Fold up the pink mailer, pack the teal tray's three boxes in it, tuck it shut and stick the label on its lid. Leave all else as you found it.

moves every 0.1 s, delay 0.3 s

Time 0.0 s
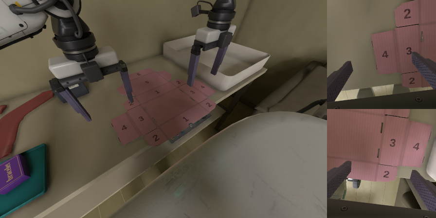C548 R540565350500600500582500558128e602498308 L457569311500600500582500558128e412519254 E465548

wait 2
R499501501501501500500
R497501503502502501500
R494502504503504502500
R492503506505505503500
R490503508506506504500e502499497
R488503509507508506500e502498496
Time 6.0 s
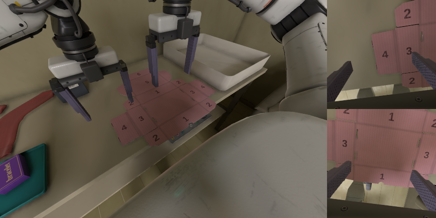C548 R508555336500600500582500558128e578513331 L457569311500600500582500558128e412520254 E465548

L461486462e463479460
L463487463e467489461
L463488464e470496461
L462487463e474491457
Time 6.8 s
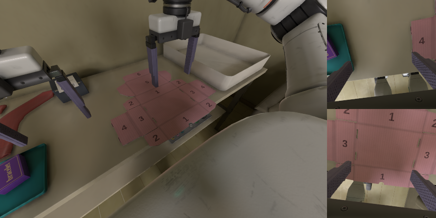C548 R508555336500600500582500558128e578513331 L432561286500600501582499558128e391510228 E465548

L479493479e494497474
Le499499493
L500500501
L500499501
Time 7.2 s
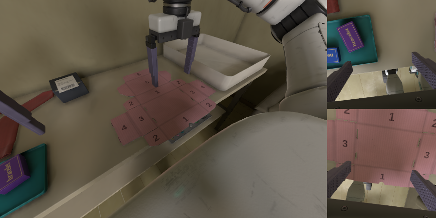C548 R508555336500600500582500558128e578513331 L416555271501600501582499558128e383508206 E465548

hold
B500500497
B500500492
B500500485
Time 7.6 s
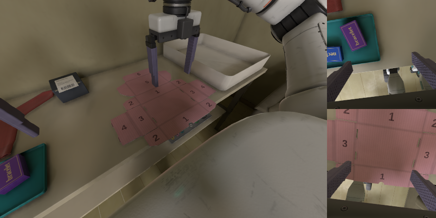C548 R508555336500600500582500558128e578513331 L416555271500600500582500558128e384508206 E465548

B500500479
B500500473
R501500500 B500500468
L501500501 B500500463
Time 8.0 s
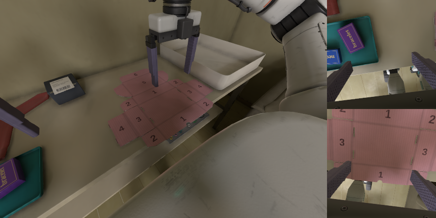C548 R508555336500600500582500558128e577513331 L416555271500600500582500558128e384508205 E465548

B500500457
B500500452
B500500447
B500500443
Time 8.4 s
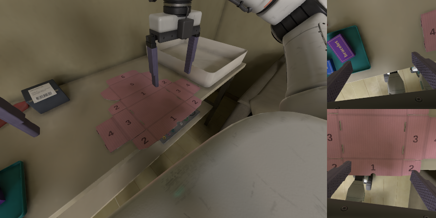C548 R508555336500600500582500558128e577513332 L416555271500600500582500558128e384508204 E465548

B500500439
R501500500 B500500435
R501500500500501500500 B500500431
B500500427
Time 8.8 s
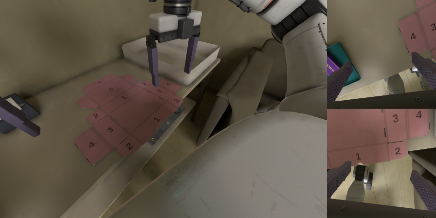C548 R508555336500600500582500558128e579513330 L416555271500600500582500558128e384508206 E465548

L500500500500501500500 B500500425
B500500423
B500500421
B500500419
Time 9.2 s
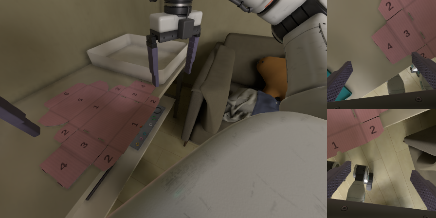C548 R508555336500600500582500557128e575513332 L416555271500600500582500558128e384508202 E465548

B500500418
B500500417
B500500417
B500500417
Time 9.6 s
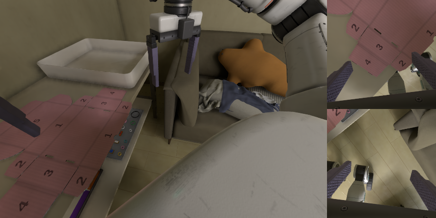C548 R508555336500600500582500557128e575513333 L416555271500600500582500557128e384508202 E465548

B500500418
B500500419
B500500420
B500500422
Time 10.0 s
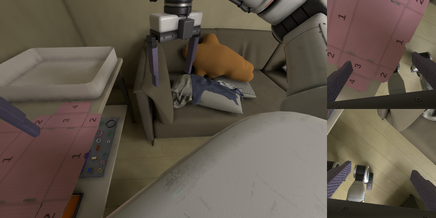C548 R508555336500600500582500557128e579513330 L416555271500600500582500557128e384508206 E465548

B500500425
B500500427
B500500430
B500500434
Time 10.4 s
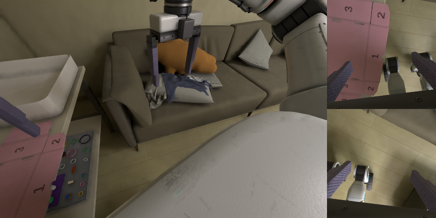C548 R508555336500600500582500557128e575513332 L416555271500600500582500557128e384508203 E465548

B500500438
B500500442
B500500446
B500500451
